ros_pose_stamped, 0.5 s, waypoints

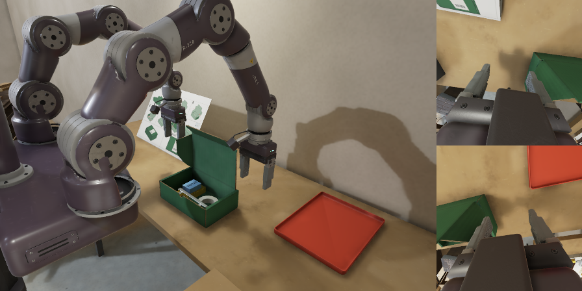R 483 -216 964, 1 0 -100, 0 -100 0, 75. L 485 188 967, 1 0 -100, -1 -100 0, 75. Base. Camera -101 -657 1396, 63 65 -41, 72 -69 2
right_pose: {position: {x: 0.4829, y: -0.2163, z: 0.9642}, orientation: {x: 1.000, y: -0.002, z: 0.004, w: 0.000}}
right_gripper: {position: 0.0747}
left_pose: {position: {x: 0.4847, y: 0.1881, z: 0.9666}, orientation: {x: -1.000, y: 0.004, z: -0.006, w: 0.001}}
left_gripper: {position: 0.0750}
base: {forward: 0.0000, left: 0.0000, turn_left: 0.000}

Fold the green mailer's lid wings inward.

right_pose: {position: {x: 0.5046, y: -0.2044, z: 0.9634}, orientation: {x: 1.000, y: 0.026, z: 0.006, w: -0.001}}
right_gripper: {position: 0.0878}
left_pose: {position: {x: 0.4882, y: 0.1723, z: 0.9660}, orientation: {x: -1.000, y: -0.018, z: -0.006, w: 0.001}}
left_gripper: {position: 0.0880}
base: {forward: -0.0001, left: 0.0000, turn_left: 0.000}
